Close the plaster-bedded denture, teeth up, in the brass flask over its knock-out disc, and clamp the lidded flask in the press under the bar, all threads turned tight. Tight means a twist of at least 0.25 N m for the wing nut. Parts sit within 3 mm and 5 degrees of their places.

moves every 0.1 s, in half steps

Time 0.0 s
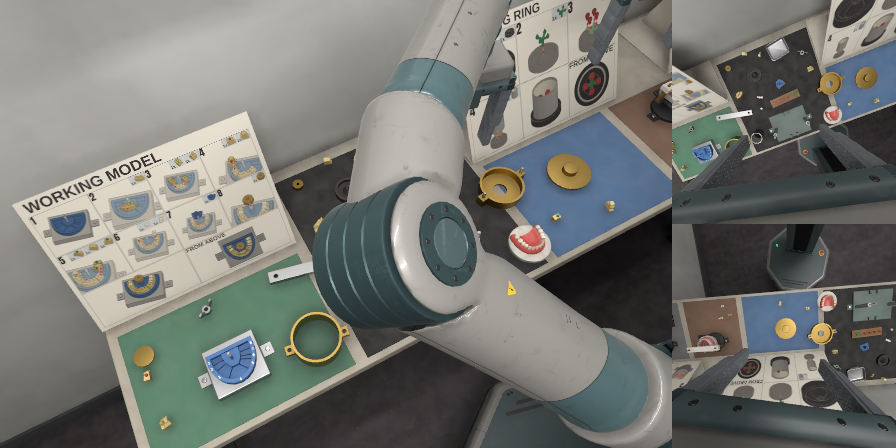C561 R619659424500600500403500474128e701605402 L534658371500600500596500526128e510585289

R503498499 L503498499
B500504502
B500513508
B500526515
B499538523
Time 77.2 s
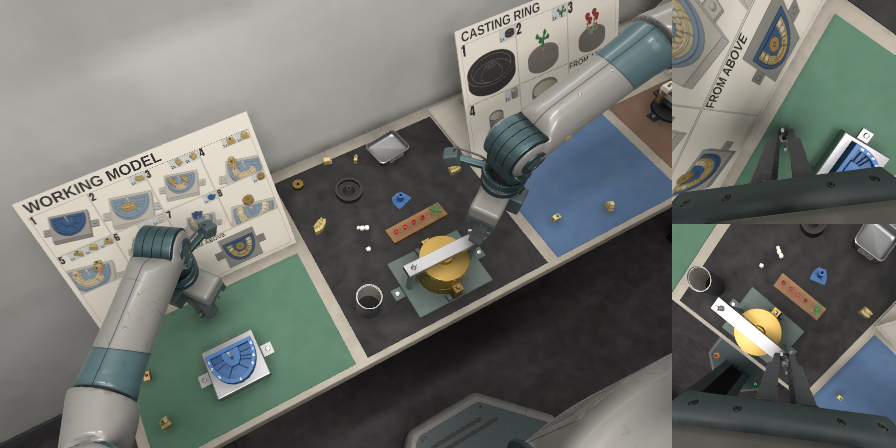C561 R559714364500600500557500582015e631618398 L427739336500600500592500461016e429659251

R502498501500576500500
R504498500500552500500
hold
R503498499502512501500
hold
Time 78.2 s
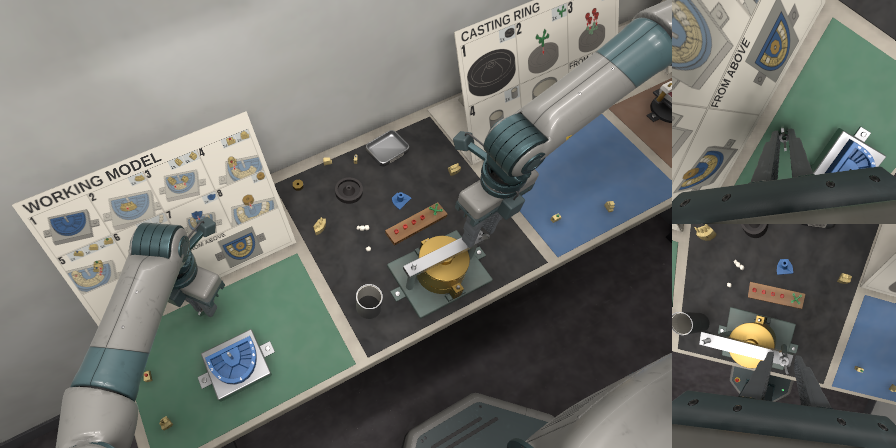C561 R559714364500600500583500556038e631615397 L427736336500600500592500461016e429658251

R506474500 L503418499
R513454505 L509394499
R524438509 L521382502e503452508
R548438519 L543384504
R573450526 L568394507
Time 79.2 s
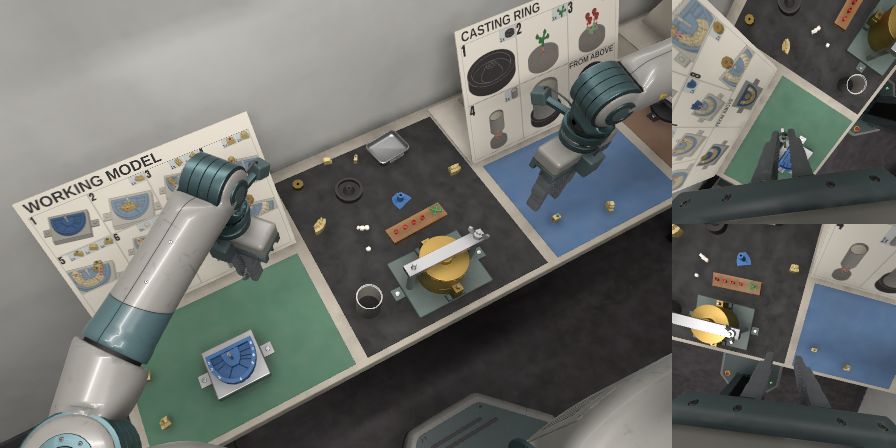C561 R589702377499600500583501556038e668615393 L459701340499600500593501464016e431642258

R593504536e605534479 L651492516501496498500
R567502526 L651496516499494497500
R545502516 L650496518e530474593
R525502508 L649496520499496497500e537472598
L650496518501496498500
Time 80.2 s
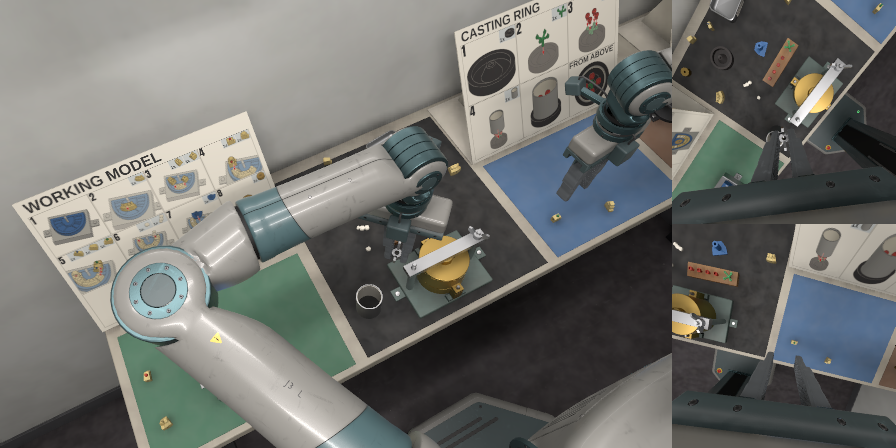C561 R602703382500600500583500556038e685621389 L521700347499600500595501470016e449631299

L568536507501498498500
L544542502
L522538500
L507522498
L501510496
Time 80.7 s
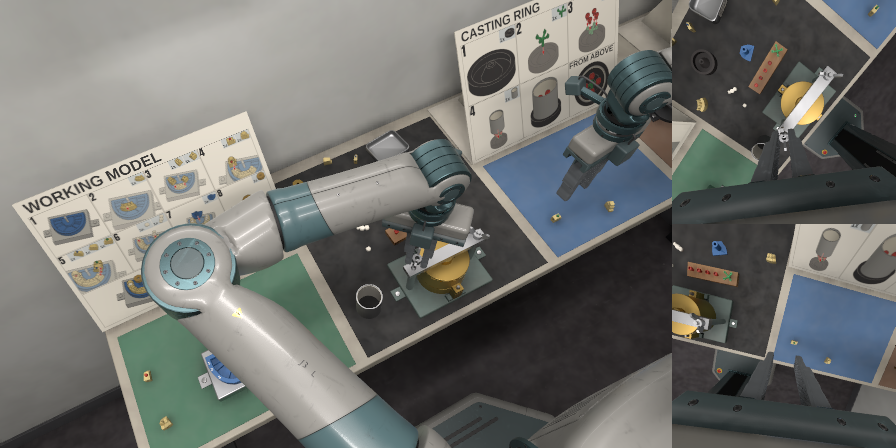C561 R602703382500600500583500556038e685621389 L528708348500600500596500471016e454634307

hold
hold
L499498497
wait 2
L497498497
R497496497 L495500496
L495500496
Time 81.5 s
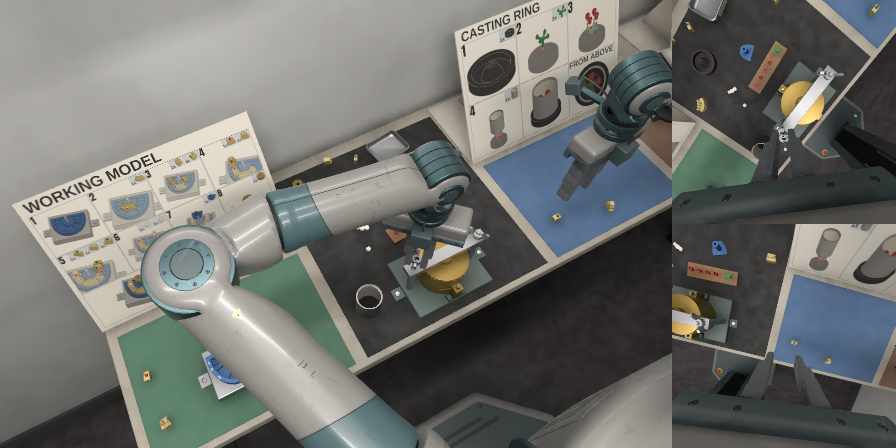C561 R602703382500600500583500556038e685621389 L528708348500600500596500471016e454635307

hold
hold
R499498497
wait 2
L500502496
L498508495
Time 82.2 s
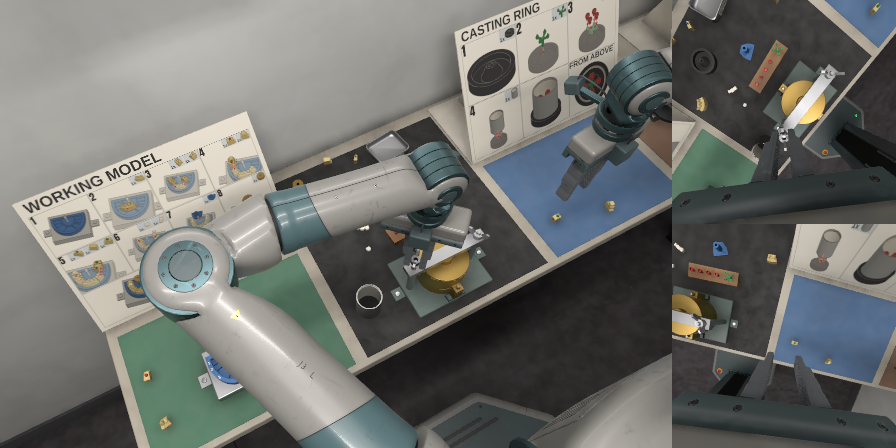C561 R602702382500600500583500556038e685621389 L528709348500600500596500471016e454635307

L498512495
L499512497
L501510498
L501510498
L501512498
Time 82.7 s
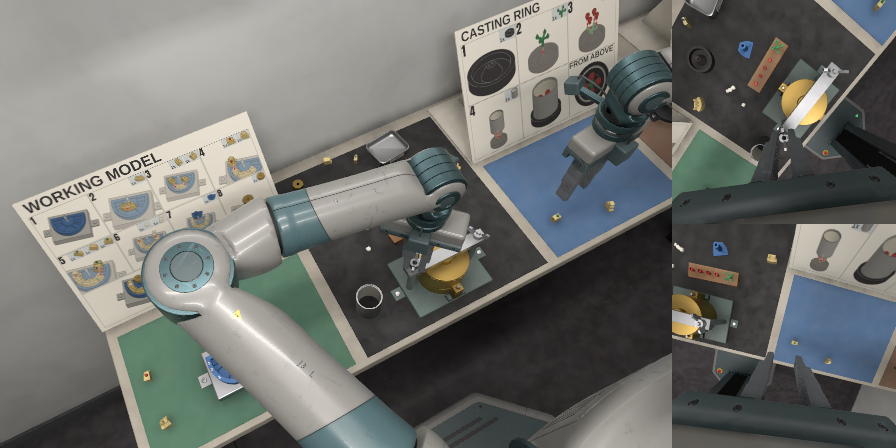C561 R602702382500600500583500556038e685621389 L528712348500600500596500471016e454637307

L499512497501506498500
L499508497501534498500
L499502497500570500500
L499500497500602500500e497514501
L499500497500622500500
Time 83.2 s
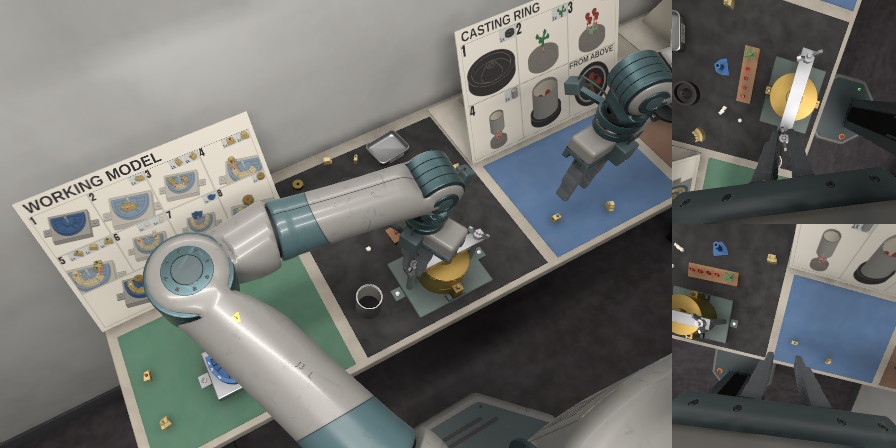C561 R602702382500600500583500556038e685621389 L528713348501600500574500432016e453640307

L499500497500632500500
L499500497500634500500
L499500497500634500500e496516500
L499500497500628500500
L499500497500590500500
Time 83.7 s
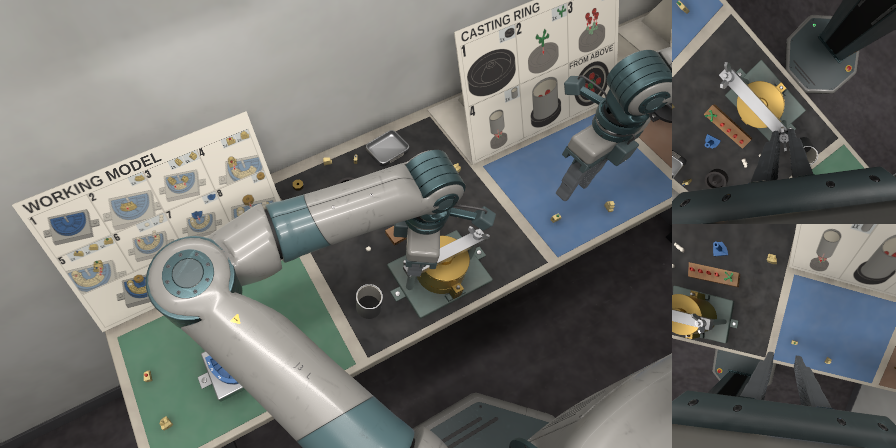C561 R602702382500600500583500556038e685621389 L528713348500600500482500402016e453643308

hold
hold
hold
hold
L499500497500500500540
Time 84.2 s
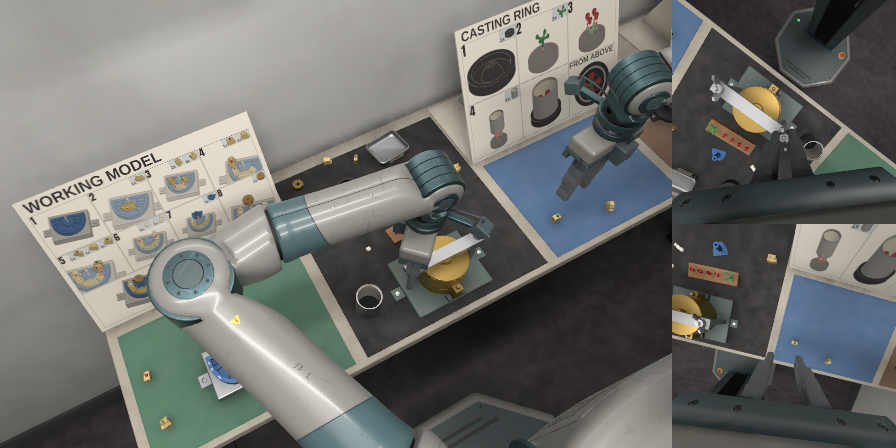C561 R602702382500600500583500556038e685621389 L528713348500600500472500404018e453644308

L499500497500500500540
L499500497500500500527
hold
L501492498
L501482498
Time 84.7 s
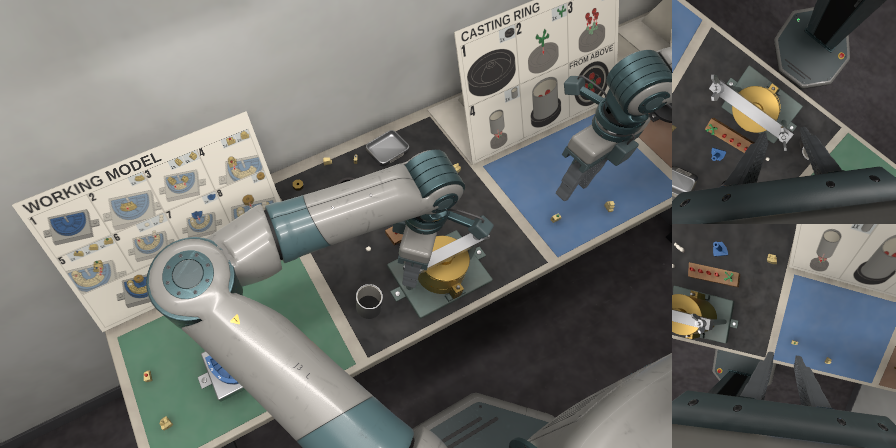C561 R602702382500600500583500556038e685621389 L528713348500600499472499404060e453644308

L507478488502498501500
L521482469502492501500
L529490458500488500500
L529496460500486500500
L520498460500484500500
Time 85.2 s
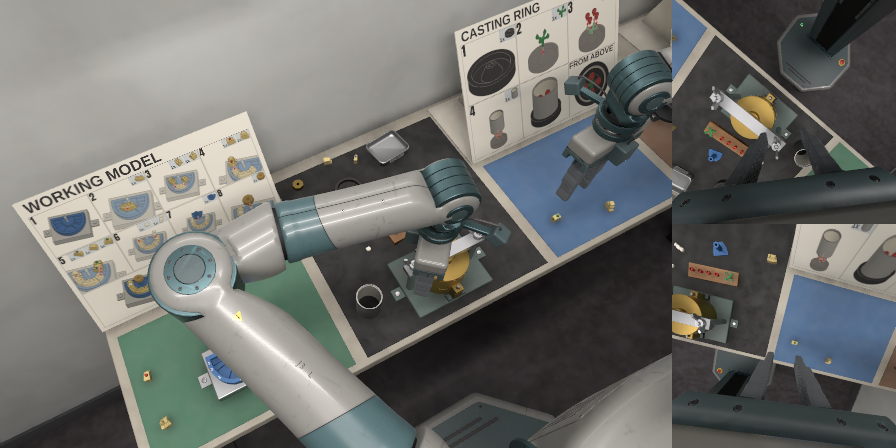C561 R602702382500600500583500556038e685621389 L532710342500600500479500402060e454641309

L508500452500484500500
L498500450500484500500
L489500457498484499500
L468498472498484499500
L440498489498484499500
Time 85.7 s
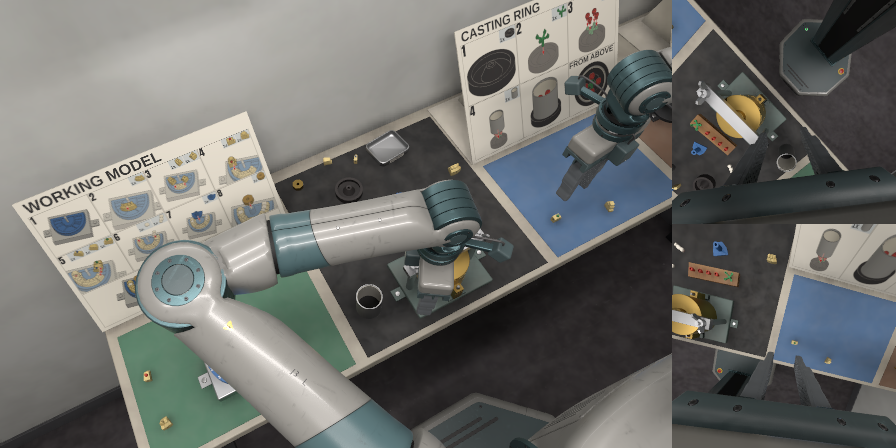C561 R602702382500600500583500556038e685621389 L530710334500600500491500400060e451640305

L431500501500484500500
L444500511500484500500
L469500524500484500500e491498486
L490498541500484500500
L503498548501484503500
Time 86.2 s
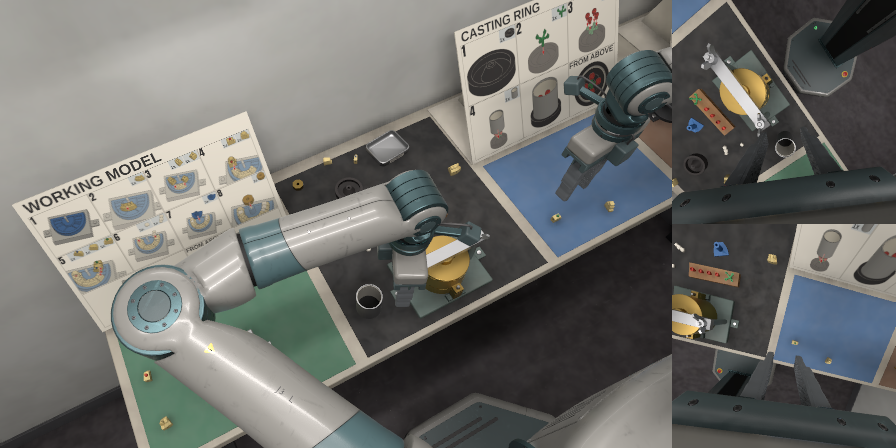C561 R601702382500600500583500556038e685621389 L521710339501600499503499400059e446641298

L514500542501484503500
L536500529502484501500
L566500519502484501500
L577498506503486499500
L566498496503486499500
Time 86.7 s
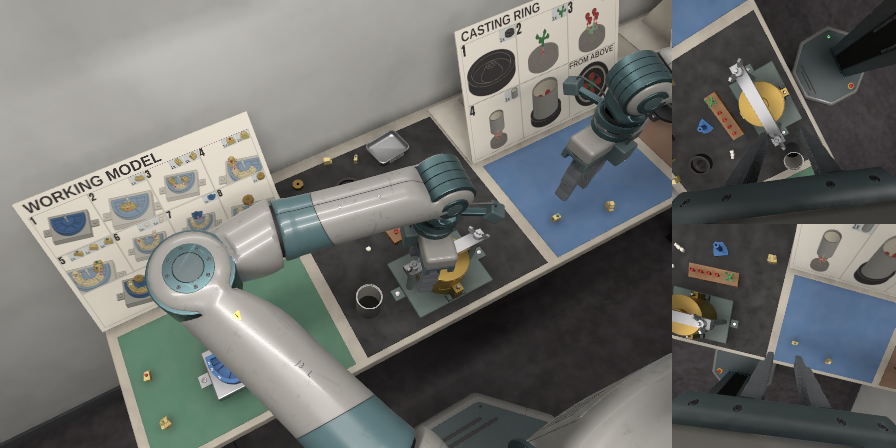C561 R601702382500600500583500556038e685621389 L532711344500600500515500401060e454640308

L545498479500484500500
L527500459500484500500
L515500450501484498500
L503500454501486498500
L480498462499486497500
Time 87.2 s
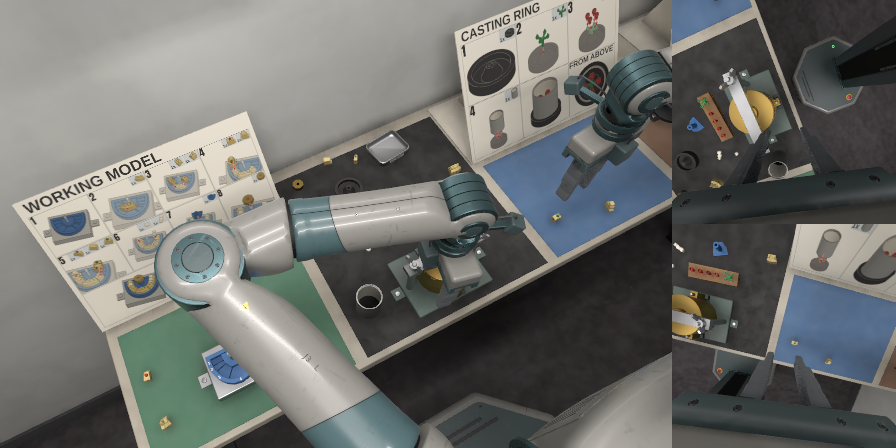C561 R602702382500600500583500556038e685621389 L536711337500600501527501404060e456638311

L450498468498484499500
L434500476498484499500
L442500488499484502500
L460500508500484500500e479500470
L474498533500484500500
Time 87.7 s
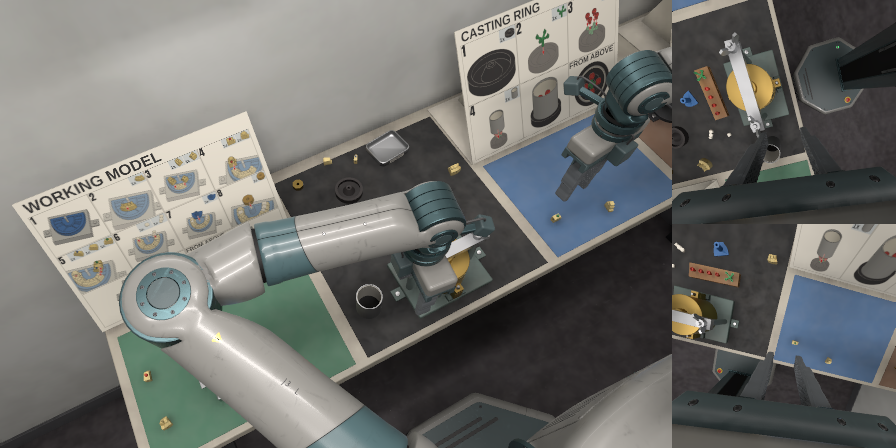C561 R601702382500600500583500556038e685621389 L526711335501600500538500408059e448639301

L484498545500482500500
L496498543499484502500
L521500540501484503500
L552500542502484501500
L567500537502484501500
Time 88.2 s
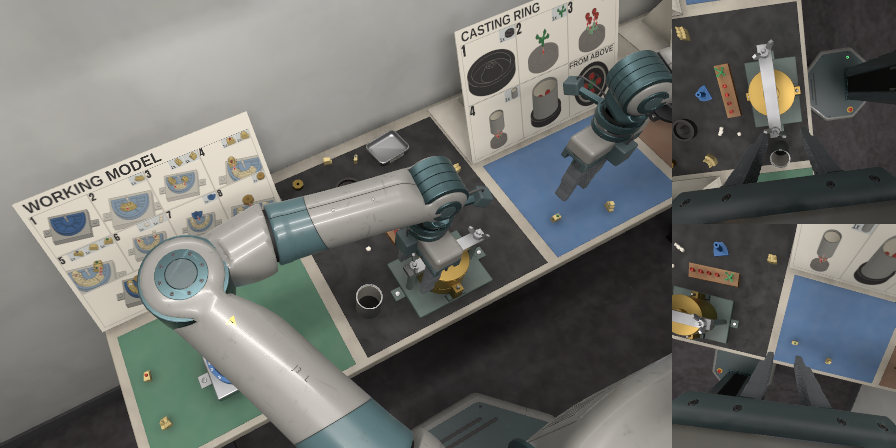C561 R601702382500600500583500556038e685621389 L529711345500600500550500413060e452639306

L562498522500484500500
L548498497500484500500
L541498473501486498500
L530498460503486499500
L519498458501486498500
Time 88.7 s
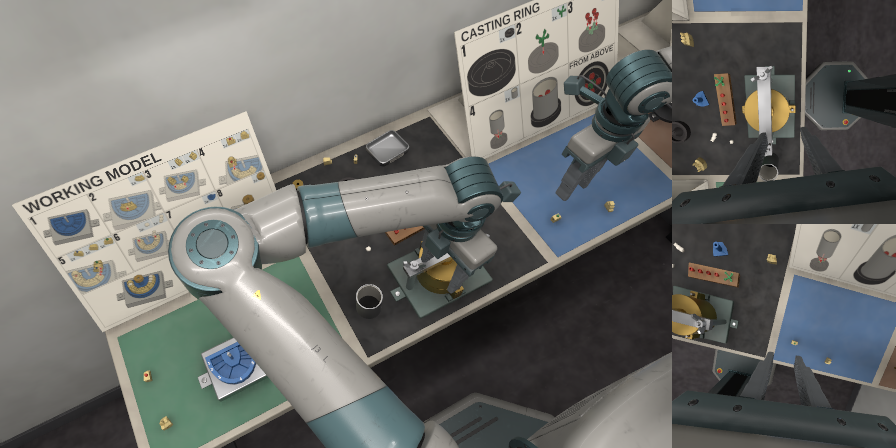C561 R601702382500600500583500556038e685621389 L539711343500600500560500420060e460637314

L495500457500484500500
L466500450500484500500e463496458
L447500454500484500500e453498445
L450500468498484499500e459502452
L457500494498484499500e471504465
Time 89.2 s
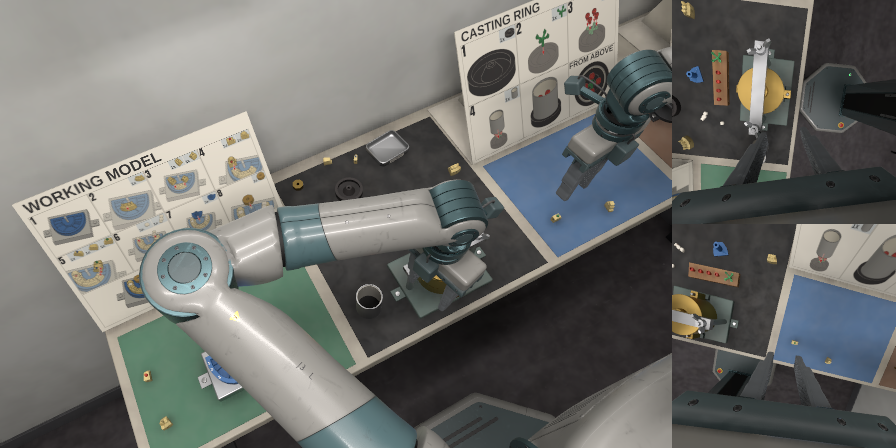C561 R601702382500600500583500556038e685620389 L532711335500600500569500428060e454636307

L462500520498484499500
L467500534499484502500
L479500537499484502500
L502500546502484501500
L531498559502484501500
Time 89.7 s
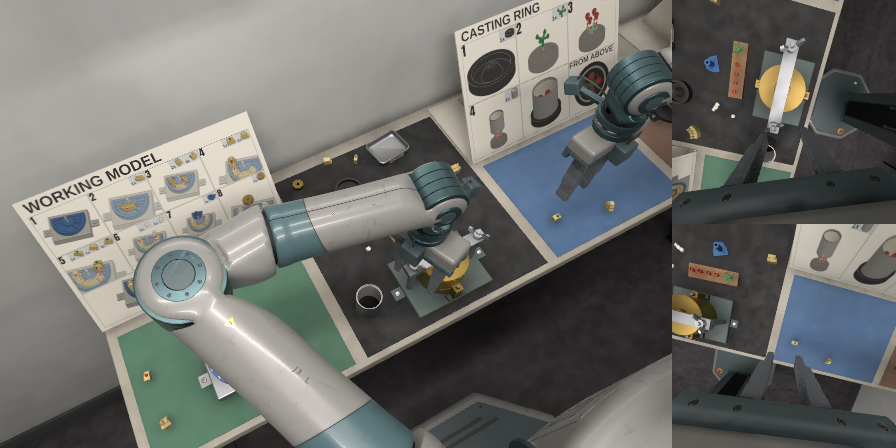C561 R601702382500600500583500556038e685621389 L528711343500600500577499437059e452637305

L548498559502484501500
L549498545502484501500
L545500516500484500500
L546500488500484500500
L542498474501484498500
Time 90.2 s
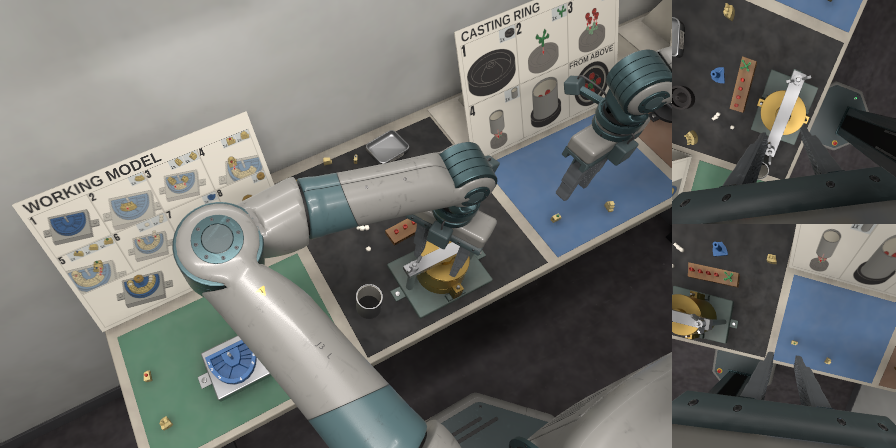C561 R602702382500600500583500556038e685621389 L539712349500600499585500447060e461636315

L531498469503484499500
L512498459501486498500
L485498440500486500500
L469500436500484500500
L465500452500484500500
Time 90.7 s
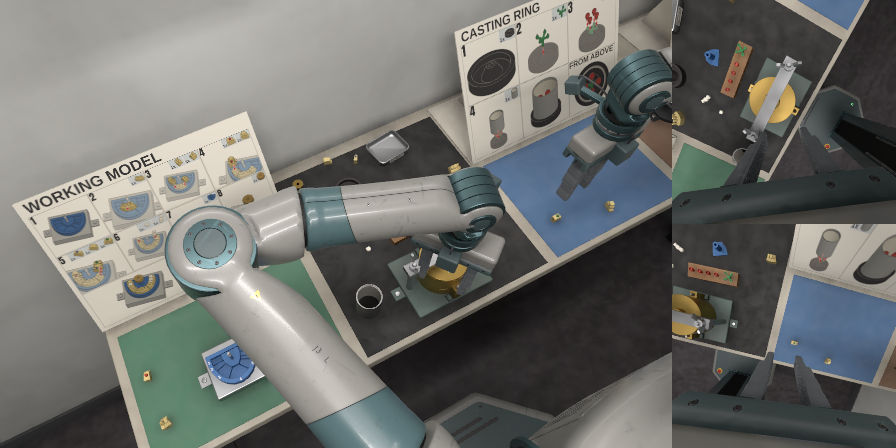C561 R602702382500600500583500556038e685621389 L539712339500600501591500457060e459634313

L463500479498484499500
L455498504498484499500
L456500519498484499500e477502472
L464500527499482502500
L476500534499478502500
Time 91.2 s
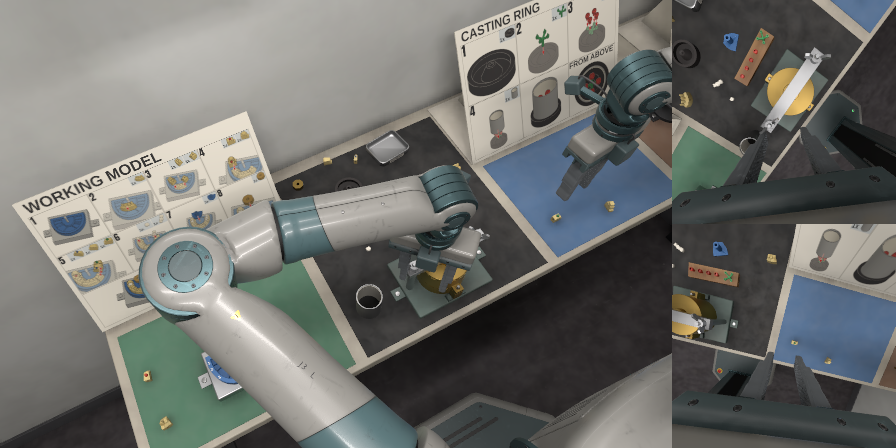C561 R602702382500600500583500556038e685621389 L531712341500600500595499469060e454635306

L488498542501468503500
L490500541502448501500
L487504529502422501500
L487506512500422500500
L489504500500450500500
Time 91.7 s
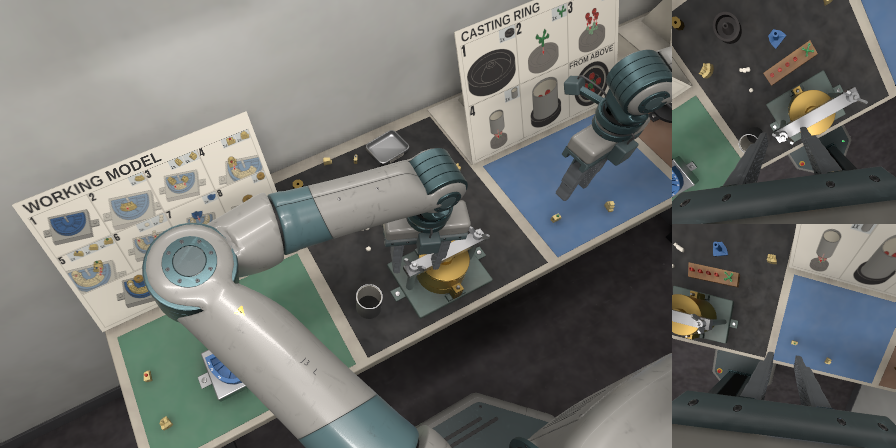C561 R602702382500600500583500556038e685621389 L528713348500600499599500515060e454634307

hold
hold
L501498498
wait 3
L501498496
hold
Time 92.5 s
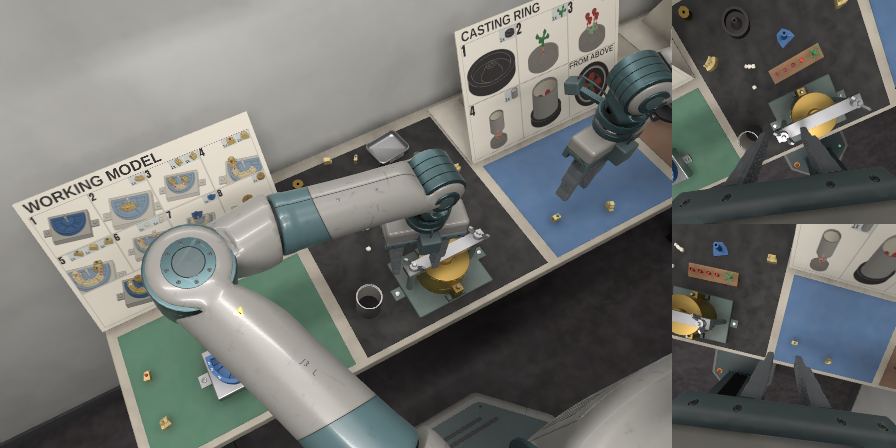C561 R602702382500600500583500556038e685621389 L528713348500600500598500519060e454634307

hold
hold
L499500497500482500500
L499502497502462501500
L499504497502434501500e503490499
L501504498502416501500
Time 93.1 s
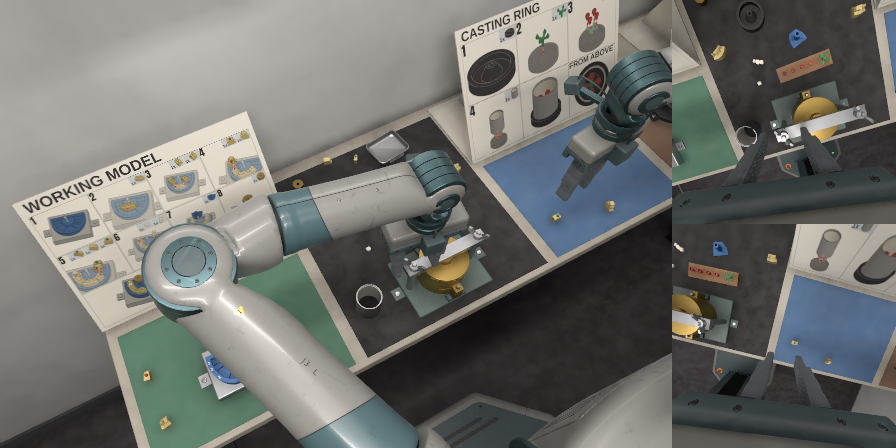C561 R602702382500600500583500556038e685621389 L528713348500600500592500538060e454633307

L501502498501420498500
L499502497501438498460
L499500497500464500460
L499500497500484500460
L501498498500496500475
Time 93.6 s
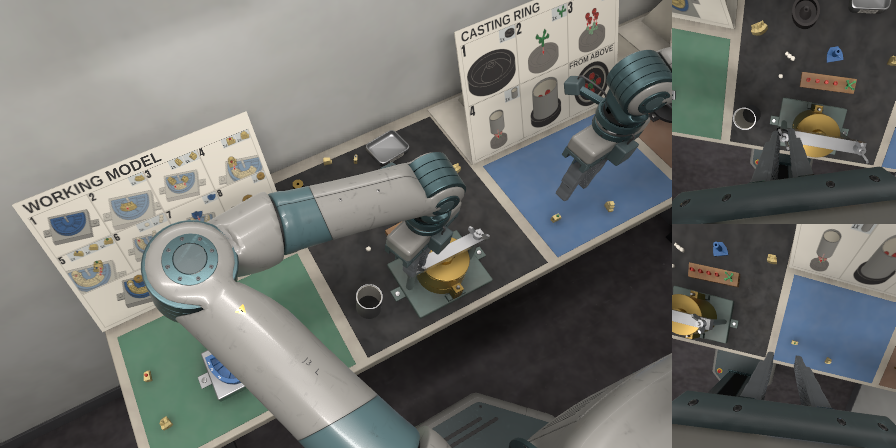C561 R601702382500600500583500556038e685621389 L528714348500600500568500573016e455632307

hold
hold
L501498498500502500500
L501498498500516500500
L501498498500536500500
L501498498500566500500e496510500
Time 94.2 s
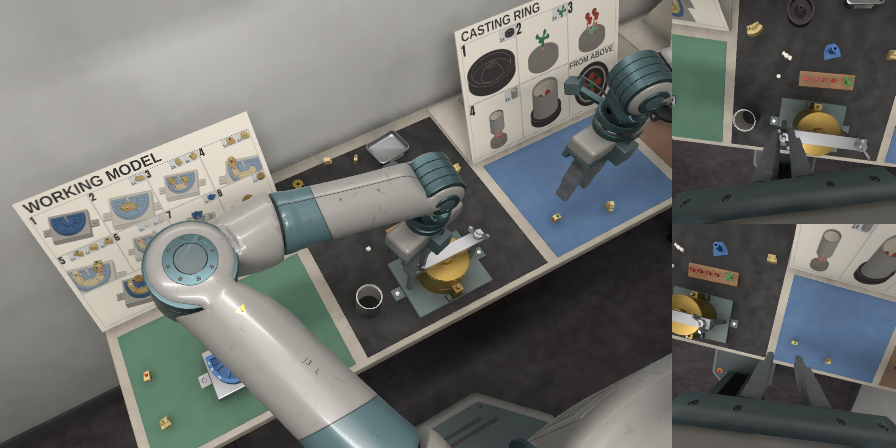C561 R602702382500600500583500556038e685621389 L528714348500600500574500567015e455632307

L501498498501590498500
L501498498501606498500
L501498498502614501500e494516500
L501498498502616501500
L501498498502616501500
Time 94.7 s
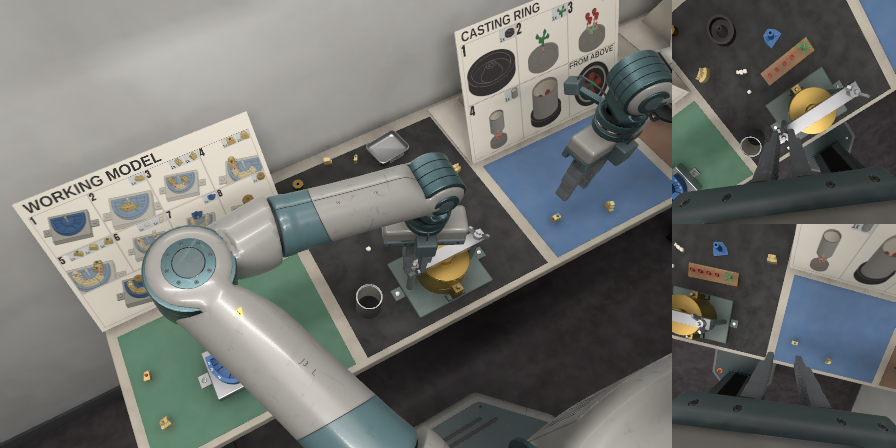C561 R601702382500600500583500556038e685621389 L528714348500600500600500495015e454635307

L501498498500616500500
L501498498500616500500
L501498498500614500500e496516500
L501498498500610500500
L501498498500590500500
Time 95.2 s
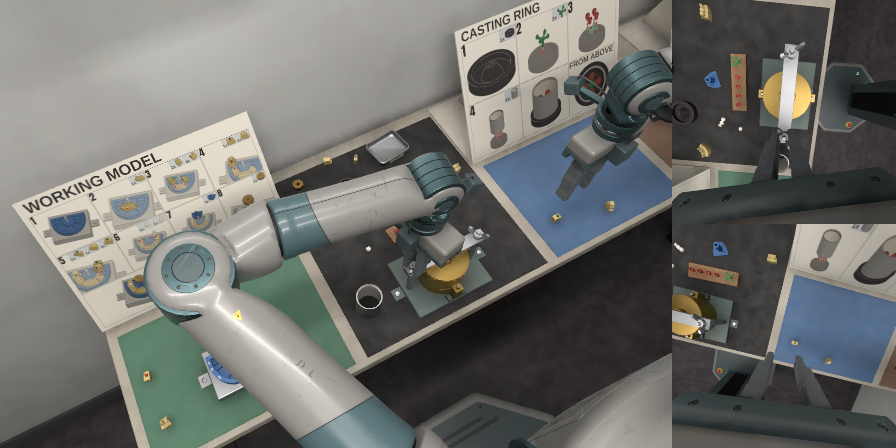C561 R602702382500600500583500556038e685621389 L528714348500600500560500420015e453639308

L501498498500568500500
L501498498500540500500
hold
hold
hold
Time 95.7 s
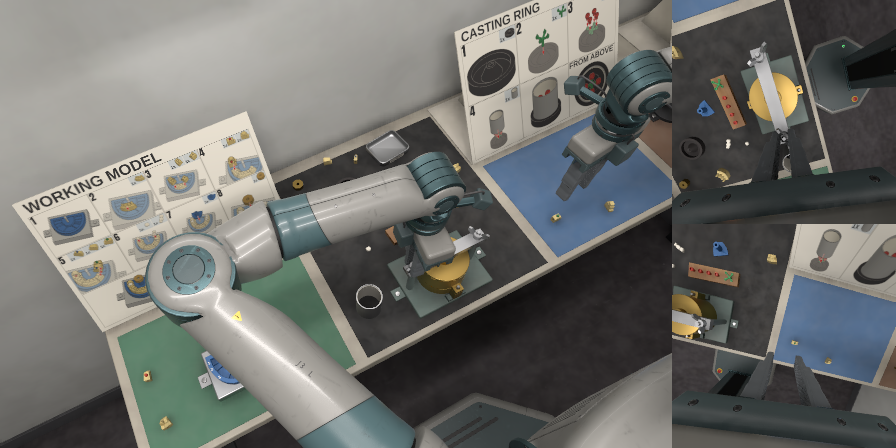C561 R602702382500600500583500556038e685621389 L528714348500600500534500406015e453641308

L501498498502502501523
hold
L499498497500502500500
hold
L499498497
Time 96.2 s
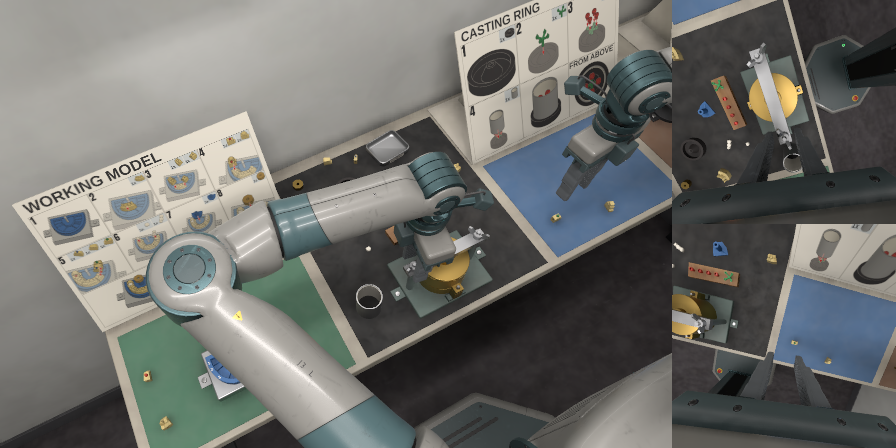C561 R602702382500600500583500556038e685621389 L528714348500600500533500406038e453641308

L499488497
L501474498
L499452497
L500432496
L490412492e496446477
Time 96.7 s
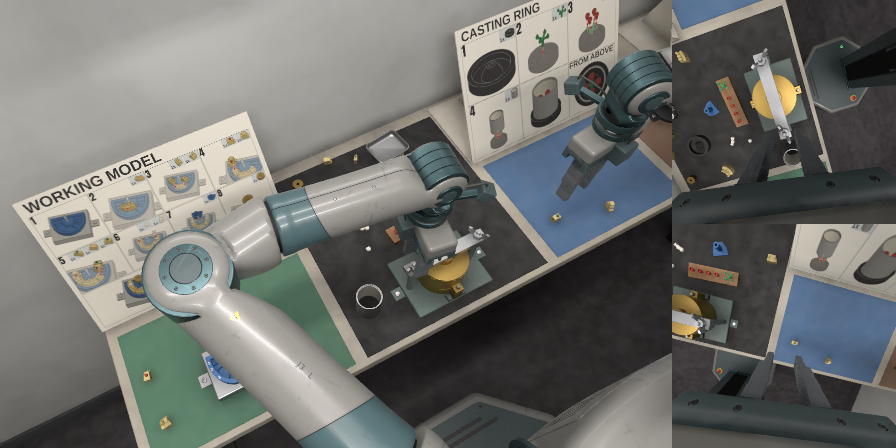C561 R602702382500600500583500556038e685621389 L528707348500600500533500405038e454637307

L477402482e487440461
L455402472
L438412461
L431430458
L434448459500500500500
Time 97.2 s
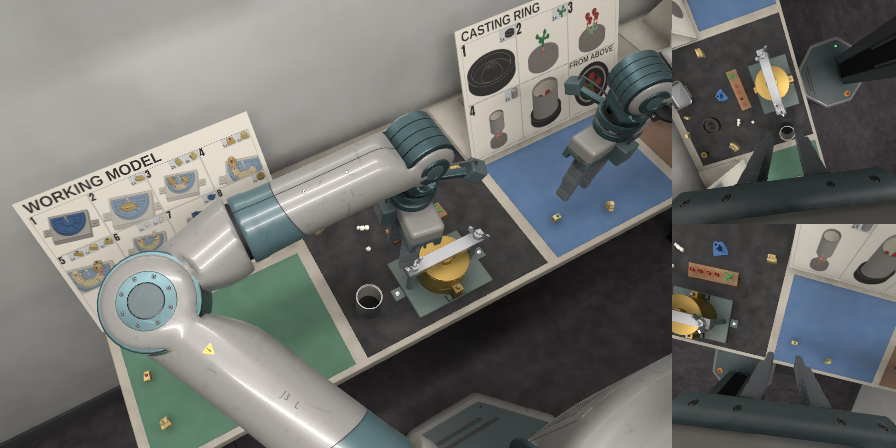C561 R602702382500600500583500556038e685621389 L518687342500600500533500405038e448626294

L448466469
L466480478
L481488488
hold
hold
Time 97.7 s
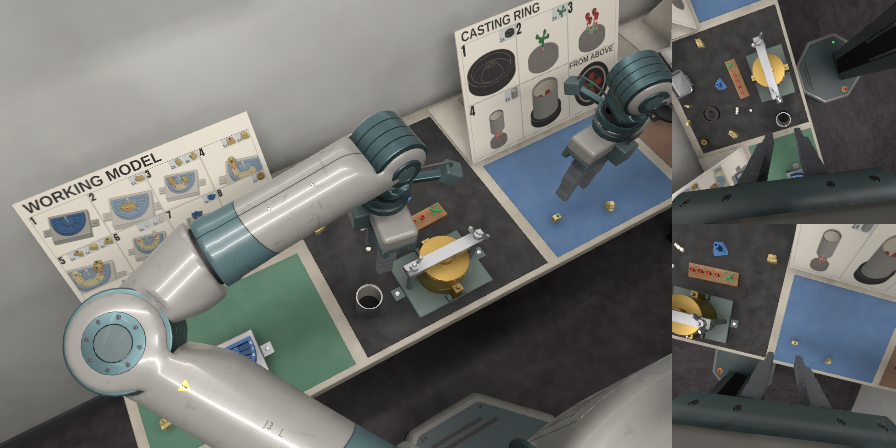C561 R601702382500600500583500556038e685621389 L510682338500600500533500405038e444626286

hold
hold
hold
hold
hold
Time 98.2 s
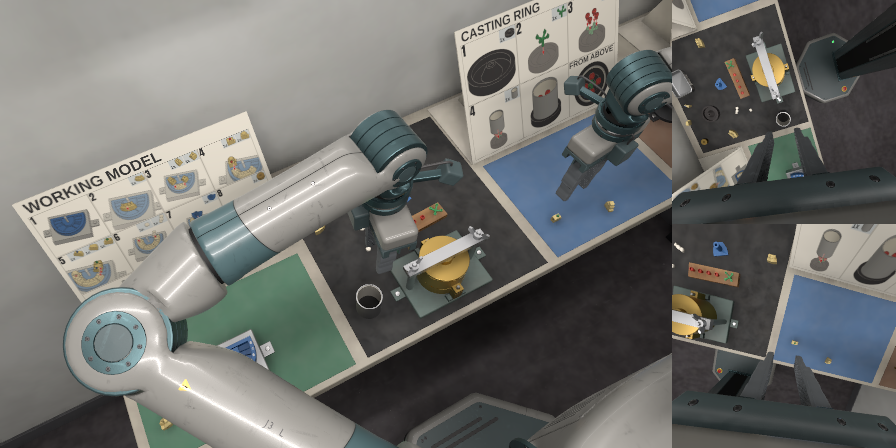C561 R601702382500600500583500556038e685621389 L510682338500600500533500405038e444625286

hold
hold
hold
hold
hold
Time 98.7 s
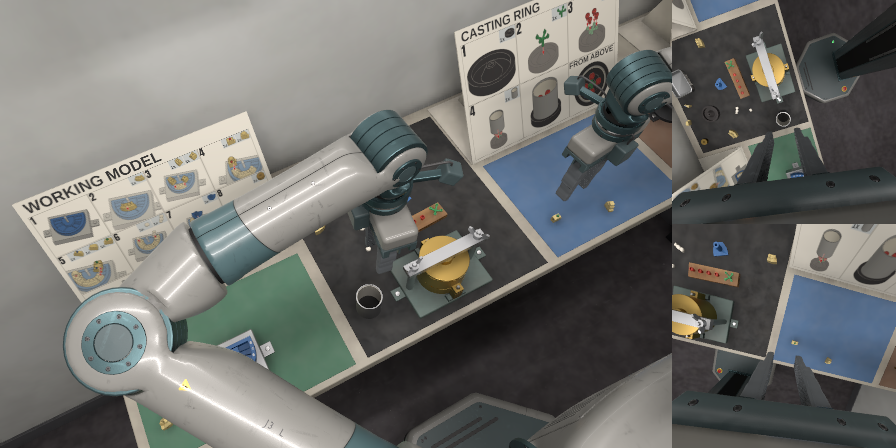C561 R601702382500600500583500556038e685621389 L510682338500600500533500405038e444625286

done
